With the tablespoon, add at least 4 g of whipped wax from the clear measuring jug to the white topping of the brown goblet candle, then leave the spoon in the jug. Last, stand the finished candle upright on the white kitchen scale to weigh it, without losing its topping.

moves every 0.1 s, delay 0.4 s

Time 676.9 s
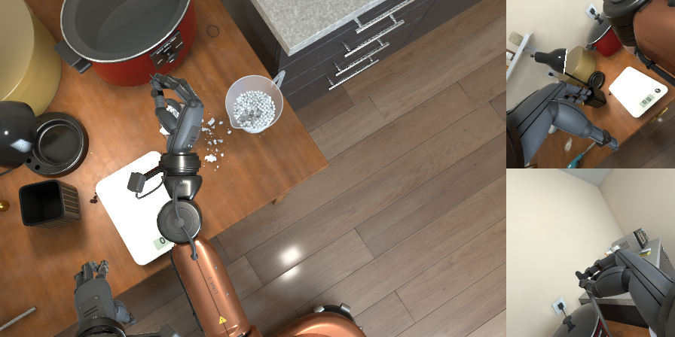C580 R467670311441501581576468557000t513534604i517544605m502541604r490537601e512692194 L451688231500600500552500414081t513510603i518411604m503411605r489410602e479609141

Ri498485493
hold
hold
Ri497487494m500491495
hold
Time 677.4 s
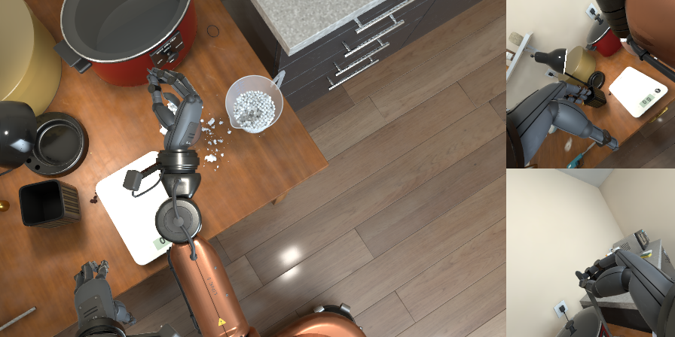C580 R467665310441501580576468557000t513534604i518544605m504542605r490538602e512689194 L451688231500600500552500414081t513510603i518411604m503411605r489410602e479609141

Ri499484492
R507499503499501501500i502479488r501498499
R520499509496502505500
R534499515494504509500i500481490
R543501519493506512500i499485492
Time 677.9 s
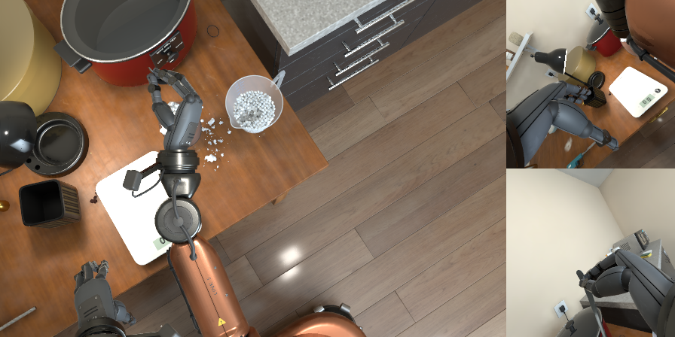C580 R467665310441501580576468557000t513535604i514545605m505541605r490536601e512689194 L451688231500600500552500414081t513510603i518411604m503411605r489410602e479609141

R549505520492507514500t499525487i499486493
R550509518491507514500
R550512516491506513500
R550516514492506513500i501482491
R550520512492507513500i501481490
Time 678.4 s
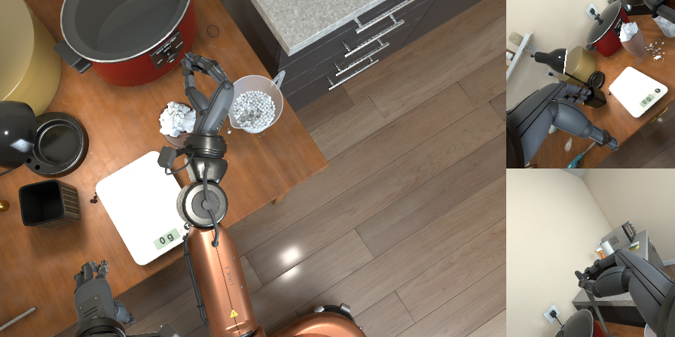C580 R486666319447500585584488552000t514534604i517544605m505541605r490537601e512683195 L451688231500600500552500414081t513510603i518411604m503411605r489410602e479609141

R549522511492507513500
R545526510492506513500i499484492
R539532510493506512500i499486493
R531533509494505510500
R521528506495503507500
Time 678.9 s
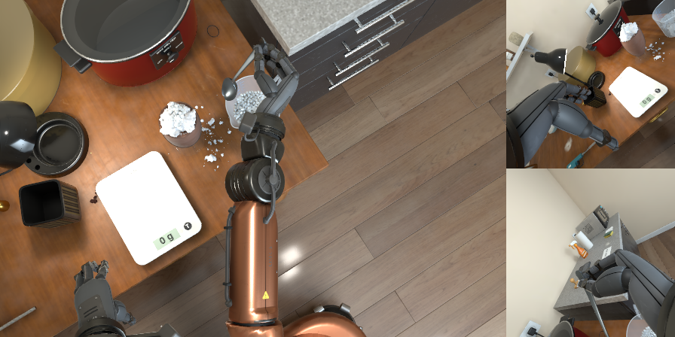C580 R510674326457502590589515543000t514534604i517544605m505541605r490536601e513675197 L451688231500600500552500414081t513510603i518411604m503411605r489410602e479609141

R512518503497502504500t499524488i501481490
R505508501
hold
Ri499485493r500497498
Rt499525487i499488494
